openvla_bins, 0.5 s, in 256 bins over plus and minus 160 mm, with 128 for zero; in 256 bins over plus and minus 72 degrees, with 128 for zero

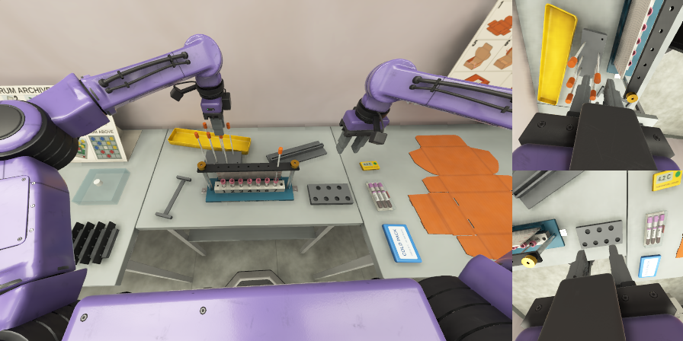R 276 -69 561, 0 55 83, 100 -4 3, 37. L -116 -135 588, 0 56 83, 2 83 -56, 25. Base. Head -3 56. Camera 649, 0 -56 -83

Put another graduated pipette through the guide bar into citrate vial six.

128 128 128 128 128 128 100 128 143 147 128 128 128 67 128 128 128 128 128
